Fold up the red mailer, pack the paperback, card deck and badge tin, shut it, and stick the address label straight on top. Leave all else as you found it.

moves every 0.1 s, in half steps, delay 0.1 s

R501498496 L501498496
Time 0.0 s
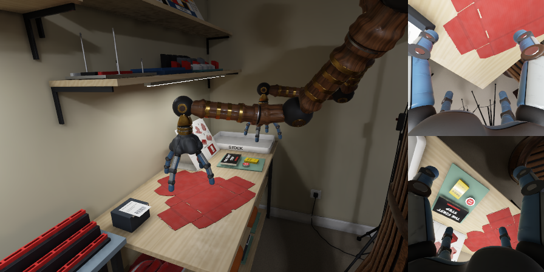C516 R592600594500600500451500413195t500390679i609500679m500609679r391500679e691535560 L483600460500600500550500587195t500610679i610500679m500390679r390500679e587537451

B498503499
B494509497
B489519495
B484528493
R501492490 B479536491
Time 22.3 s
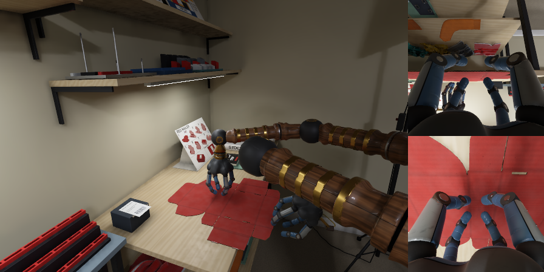C516 R519649510500600500536500407040t500471679i530500679m500530679r471500679e622568493 L575654449435571528517549415060t500540679i540500679m500460679r461500679e538554390

R501514496 L458498515
R503516497 L463498515
R501518498 L476498510
Rt500499501 L491500502
Rm500499501r499500501
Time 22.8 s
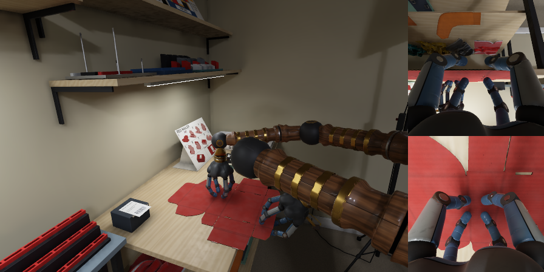C516 R519651510500600500536500407039t500471678i530500678m500530678r471500678e622569493 L566654453435571528517550415060t500540679i540500679m500460679r461500679e534553387

Ri500500501
R503518497
hold
Rt500498501 L500498500
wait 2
Rm499499501
hold
Rr498501501
Lt500494500i494500500m500506500r507500499
Rt500498501i501501501m499500501 Lt500490500i490500500
Lt500495500i495500500m500506500
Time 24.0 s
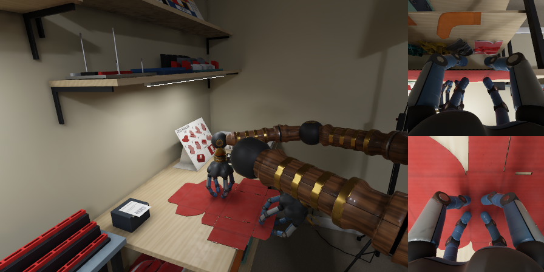C516 R519651510500600500536500407039t500471679i530500679m500529679r471500679e622569492 L566654453435571528517550415051t500535679i535500679m500464679r465500679e534553387

Lt500495500i495500500m500506500r505500500
Lt500495498i493500497m500508497r507500498
Lt500489494i484500492m500516491r515500492
Ri501502501 Lt500486492i480500489m500520489r519500489
Lt500493496i491500495m500509495r510500494
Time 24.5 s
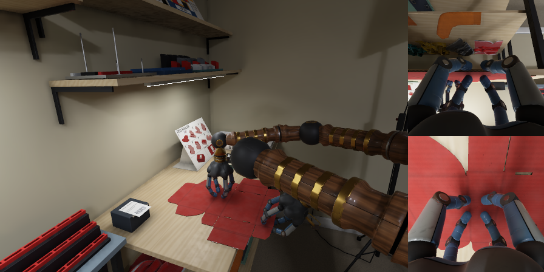C516 R519651510500600500536500407039t500471679i530500679m500530679r471500679e622569492 L566654453435571529517550415025t500525675i520501673m499480673r479499673e534553387

L500484500t500495498i493499497m501507497r507501497e501486498
R501518498 L500456500t500495498i493499497r506501498e498468493
L491424502t500494497i492499496m502507497r507501497e488452482
Rt500497501r497501501 L479400507t500496499i493499497m502504499r505501499e483434472
L468390512t500499501i495499498m501501501r501501501e480428466
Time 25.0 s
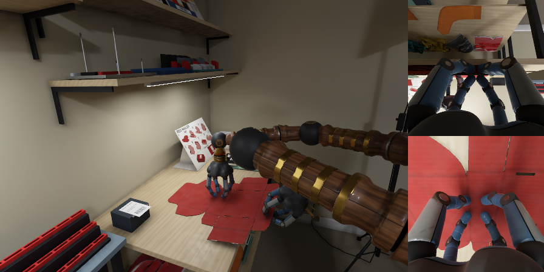C516 R519651510500600500536500407039t500471679i529500679m500530679r470500679e621570492 L564639454435571529517550415013t500519672i517501672m499486670r486499670e532542383

L458390515500500500500t500502502i499500500m500497503r496501503e480432461
L449396521t500503503i503499503m500495504r495500504e477438456
R501516498 L439404527t500504503i504499503m500494504r494500504e479446457
Rm499501500 L429412530i504499503m500494503r494500503e466480457
Rt500498502 L420422536t500502502i503499502r496500503e461502460
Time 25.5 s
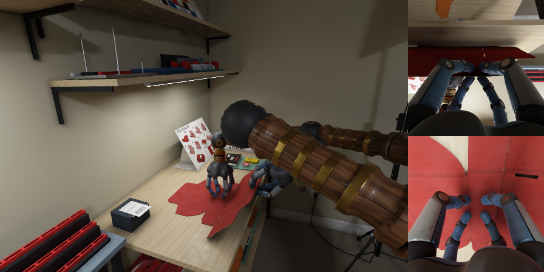C516 R519651510500600500536499407040t500470679i529499679m500529679r470500679e621570492 L551613460436571529517550415022t500522676i520501675m500481675r481500675e527527374

Ri502503502m500501501 L411438538i502499501m500496502r496500502e470496465
L408450539t500501501i502498501e481490472
L413460538i502498501m500498502r498500501e477510477
Rt500496501r499500501 L423470532t500501500m500498501r498500501e473534484
Ri503502501 L451486520t500506500i506498501m500494501r494500501e481532493
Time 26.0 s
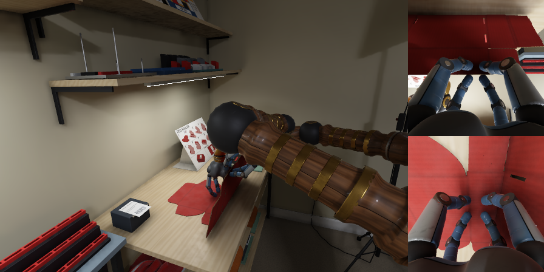C516 R519651510500600500536500407039t500471679i529500679m500530679r470501679e622569492 L525598472436572528517549414029t500524678i525501678m500475678r476500678e518529364

L492500500t500505501i507498501r495500501e494512498
R503516497i503501501m499500500 L510504492t500504501
L507502496i504499501
Rm499500500r499500501
R501500498 L499500498
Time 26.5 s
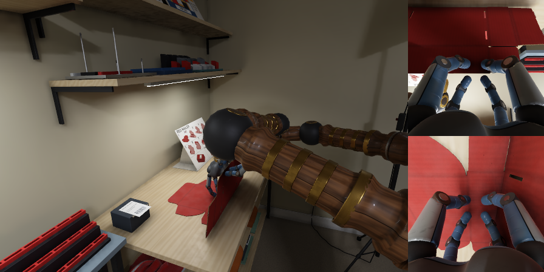C516 R519651510500600500536500407040t500470679i530500679m500530679r470500679e622569493 L524598472435571529517550415040t500530679i532500679m500470679r471500679e517530364

hold
Li500499500
R501500496t500499500r500499500 Li499499500
Rm501500500
Ri503500501m501501500r499499500 L503498497t500501500i500499500m500499500r498500500
R503508497t500501500i504500501 L538510483
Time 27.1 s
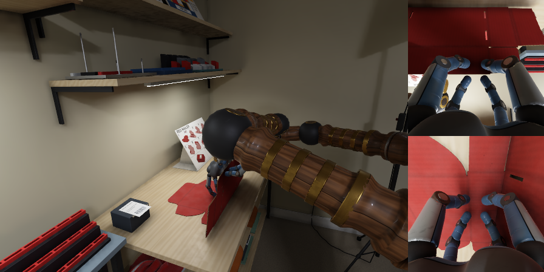C516 R519651510500600500536500407042t500468680i530501679m499530679r470500680e622569493 L524598472435571529517550415040t500530679i532500679m500470679r471500679e517530364

R507516498t500501499r499500499 L587528462t500501500i499499500e513512522
R509518496m500501500 L608548453e520518533
R509518498i504499501 L604562454e522530539
Rm501502501 L592578459i499500499e520544541
Ri506500502m501503501 L581590462e523554544
